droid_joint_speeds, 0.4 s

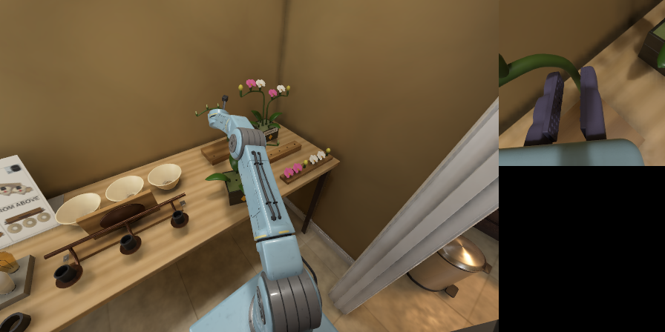R joints 24 65 20 45 92 -32 91, 870 -314 211, 73 -57 -38, -59 -80 7, 18. Torso joints 480. Camera 9 136 695, 61 -43 -66, -58 -82 0

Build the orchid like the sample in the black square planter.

[-0.01, 0.13, 0.10, -0.25, 0.18, -0.03, -0.29, 0.75, 0.000]
